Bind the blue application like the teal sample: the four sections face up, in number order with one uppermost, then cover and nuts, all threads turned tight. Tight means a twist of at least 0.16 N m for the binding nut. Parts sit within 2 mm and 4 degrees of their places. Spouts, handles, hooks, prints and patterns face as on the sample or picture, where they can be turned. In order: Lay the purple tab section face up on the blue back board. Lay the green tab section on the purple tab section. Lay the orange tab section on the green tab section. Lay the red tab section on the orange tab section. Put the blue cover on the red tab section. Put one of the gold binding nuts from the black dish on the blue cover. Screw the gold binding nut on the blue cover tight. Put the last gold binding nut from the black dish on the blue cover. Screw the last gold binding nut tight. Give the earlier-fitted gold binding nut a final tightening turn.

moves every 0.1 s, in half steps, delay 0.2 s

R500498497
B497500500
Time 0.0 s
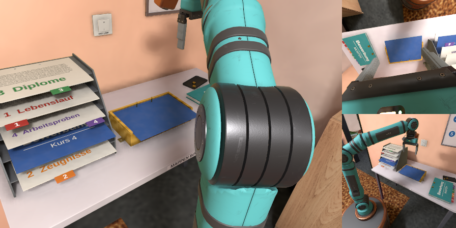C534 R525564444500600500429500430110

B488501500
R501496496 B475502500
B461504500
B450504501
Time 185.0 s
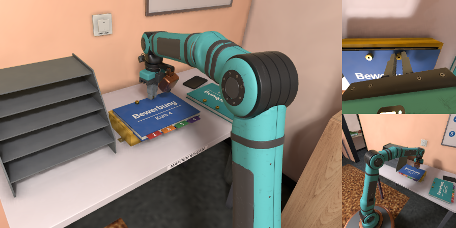C534 R492639487500600500561500579021

R499498498500490500500
R499498498500450500500
R499498498500406500500
R501498497500372500500
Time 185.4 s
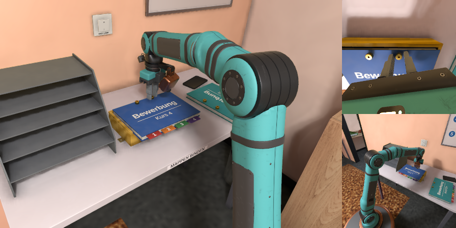C534 R492639487500600500559500581026

R501498497502356499500
R501496498502350499500
R500496498502346500500
R500496498500346500500
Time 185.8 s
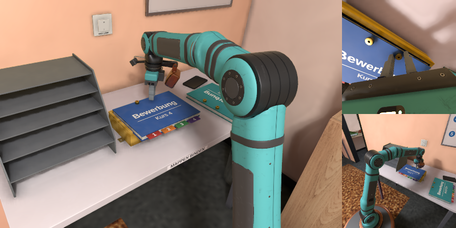C534 R492639488500600500500500600026

R501498498500356500483
R499498497500396500500
R500498497500438500500
hold
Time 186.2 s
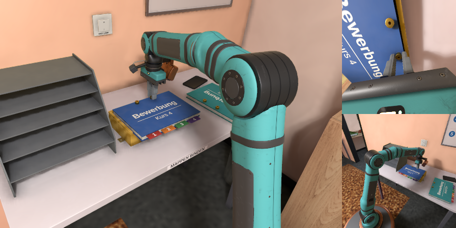C534 R492639488500600500429500570016

hold
hold
hold
hold
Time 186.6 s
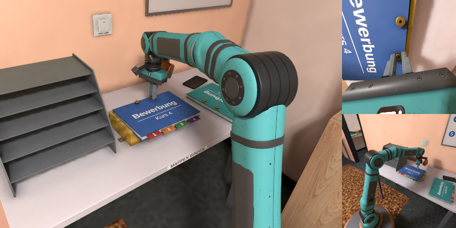C534 R492639488500600500418500557015

hold
hold
R501498497
hold
R503500498
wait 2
R501500497500534500500
R501500497500566500500
R500500497500596500500
R500498497500610500500
R501498499500616500500
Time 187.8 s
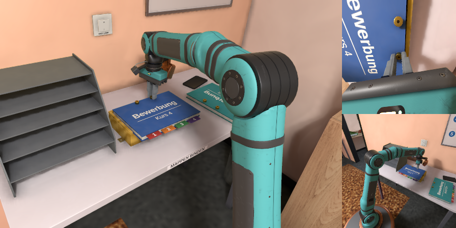C534 R492639488500600500424500565015

R501498498500618500500
R501498498500618500500
R501498498500616500500
R500498498500614500500
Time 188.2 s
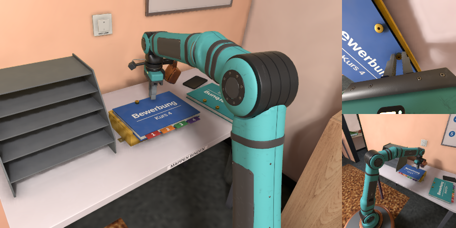C534 R493639488500600500472500596016

R500498498500614500500
R500498498500616500500
R499498498500610500500
R499498498502582499500
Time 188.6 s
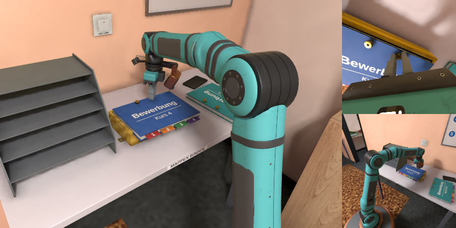C534 R493639488500600500530500595015

R500498497500550500500
hold
R500498497500508500500
hold
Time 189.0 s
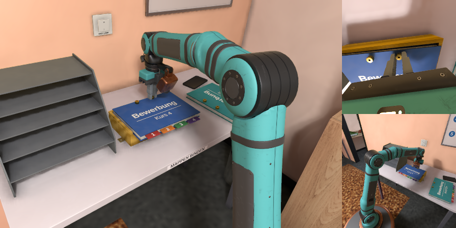C534 R492639488500600500571500570016

hold
R501498499500500500510
hold
hold
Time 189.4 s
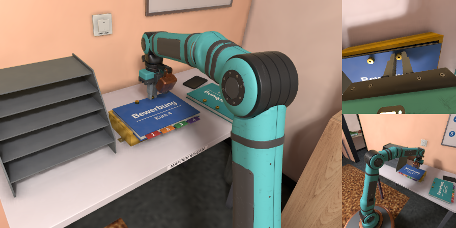C534 R493639488500600500574500567016

R500496497
R500496497501492499500
R500496497501458499500
R500496497500418500500
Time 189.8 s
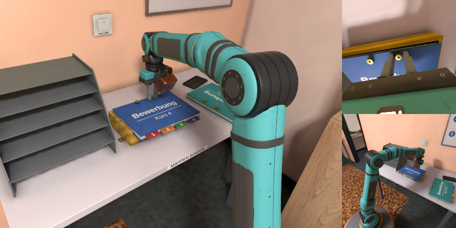C534 R493639488500600500574500567026

R500498497500386500500
R500498497500368500500
R499498498501362502500
R499496498500360500500
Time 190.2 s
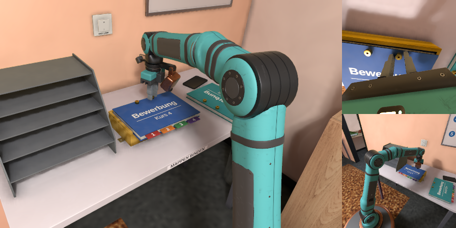C534 R493639488500600500542500591026

R500496498500360500500
R500496498500366500483
R501498496500400500500
R501498498502440501500
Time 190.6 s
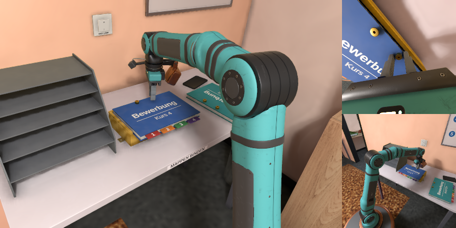C534 R493639488500600500470500595024

hold
hold
hold
hold
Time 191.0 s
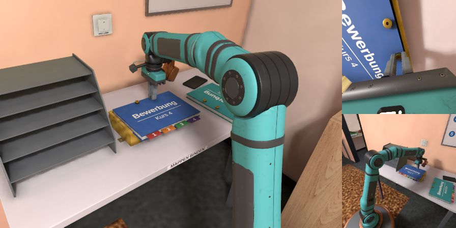C534 R493639488500600500440500580015

hold
R500498497500532500500
R500498497500566500500
R500498497500596500500
R499498497500610500500
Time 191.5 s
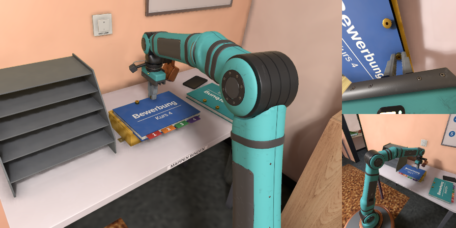C534 R493639488500600500444500583015

R499498497500614500500
R501498498500616500500
R500498498500616500500
R500498498500616500500
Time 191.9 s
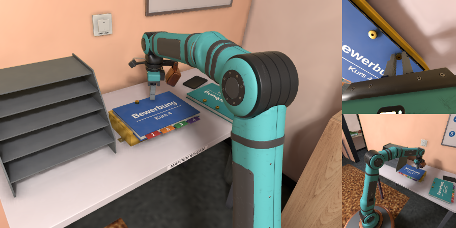C534 R493639488500600500496500600016

R500498498500616500500
R499498498500608500500
R501498497500582500500
hold
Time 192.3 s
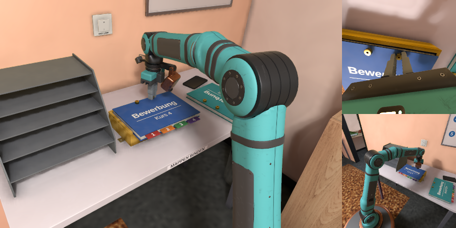C534 R492639488500600500553500585015

hold
hold
hold
hold
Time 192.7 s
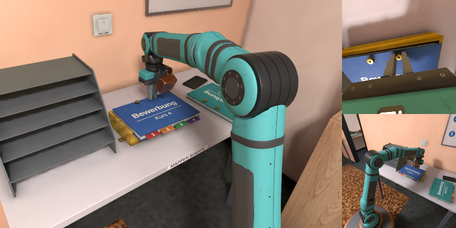C534 R493639488500600500574500567016

R501496499500502500513
hold
hold
hold
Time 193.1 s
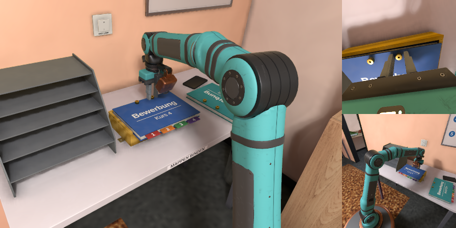C534 R493639488500600500575500567029

hold
R500494497501494499500
R500490497501484499500
R500482497500466500500
R498476496500448500500
R497472494500430500500
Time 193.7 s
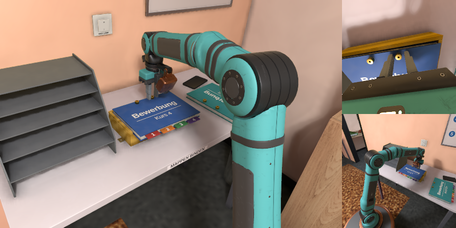C534 R493639488500600500573500568029

R492474491500416500500
R485480486500400500500
R478488480500388500500
R471492475500376500500
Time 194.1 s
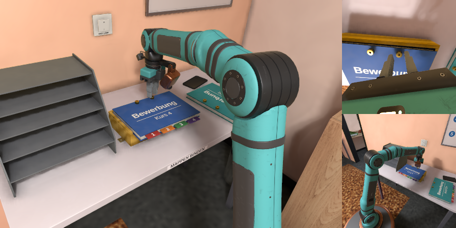C534 R492635487500600500549500587029

R466496471500368500500
R466496470500362500500
R465496470500360502500
R465496471499360502500
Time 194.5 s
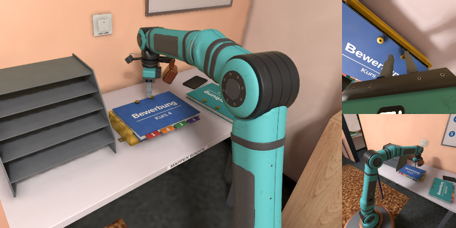C534 R488634484500600500480500598029

R465496471500362500500
R466498471500366500500
R470498473500374500500
R474498476500390500500
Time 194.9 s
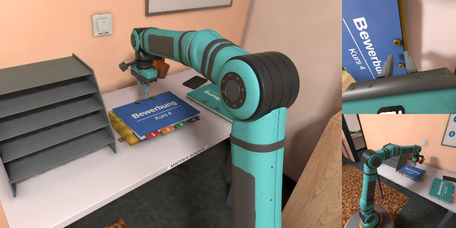C534 R483634480500600500425500567029

R479500480501408502500
R487510487500430502500
R493520491500448502500
R496524494500464500500
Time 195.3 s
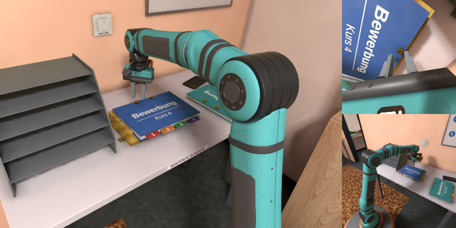C534 R479634477501600500401501511029

R498522496500474500480
R500514498
hold
hold
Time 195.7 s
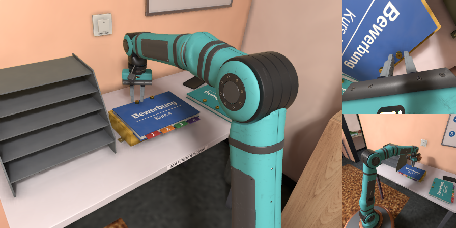C534 R478638476500600500401500487017

hold
hold
R500506498500538500500
R500506498500576500500
R500506498500612500500
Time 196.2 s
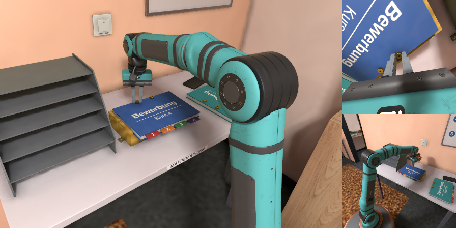C534 R478638476500600500401500483016

R500506498500626500500
R500506498500630500500
R499504498500632500500
R499504498500634500500
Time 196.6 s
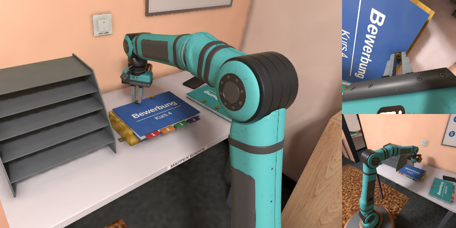C534 R478638476500600500404500527015

R501504497500634500500
R500504497500634500500
R500504497500634500500
R499504497500634500500
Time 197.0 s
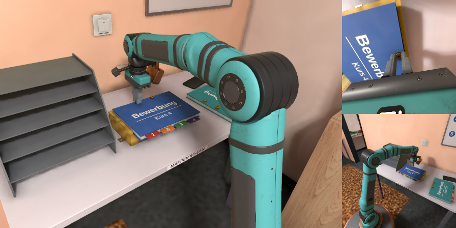C534 R478638476500600500442500581015

R499504498500634500500
R498504498500634500500
R500504498500630500500
R500504498500596500500
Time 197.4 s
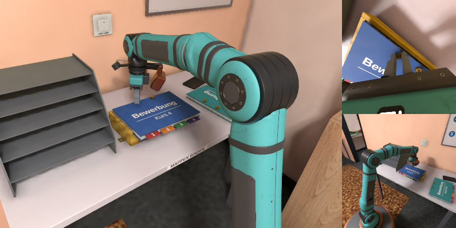C534 R478638476500600500506500600016

R501502497500558500500
hold
hold
hold
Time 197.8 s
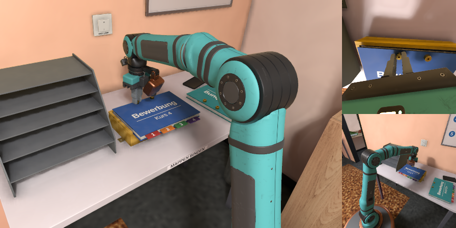C534 R478638476500600500558500582015

R500502497500504500500
hold
R500498497500500500500
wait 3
R500498497500500500515
hold
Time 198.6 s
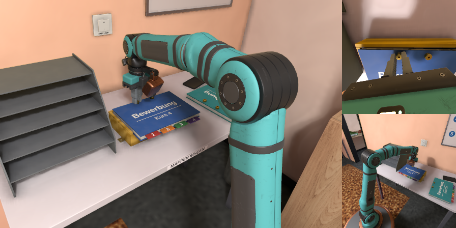C534 R478638476500600500560500580015

hold
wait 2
R502488499
R502478499500502500500
R502452499
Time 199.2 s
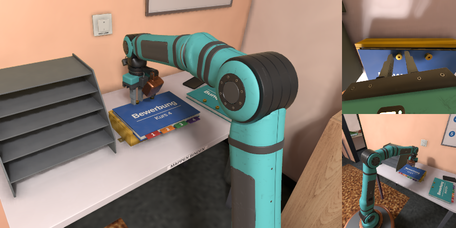C534 R478638476500600500560500580030

R500426497
R500404497
R500394497
R500406497
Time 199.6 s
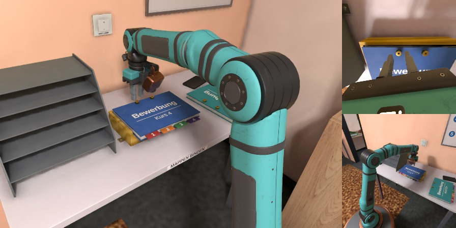C534 R478632476500600500561500579030

R500426497
R500454497
hold
R500488497
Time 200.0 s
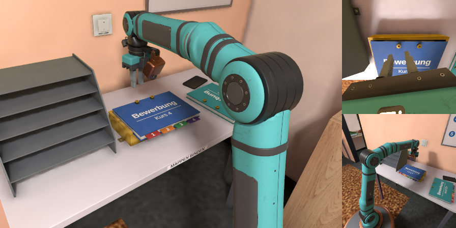C534 R478618476500600500561500579030

hold
hold
hold
hold
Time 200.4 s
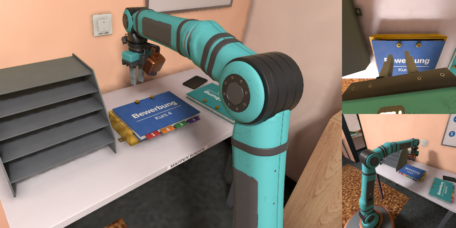C534 R478616476500600500561500579030

hold
hold
hold
hold
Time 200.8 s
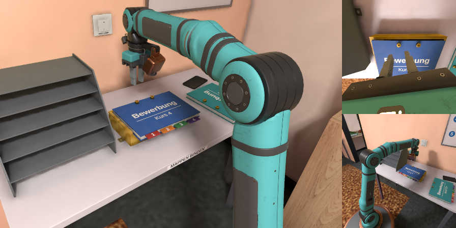C534 R478616476500600500561500579030

hold
hold
hold
hold
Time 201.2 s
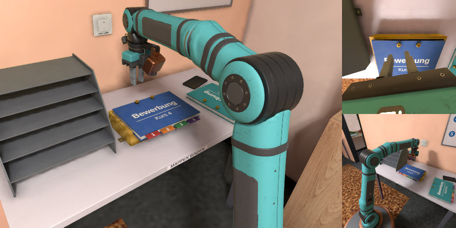C534 R478616476500600500561500579030

done
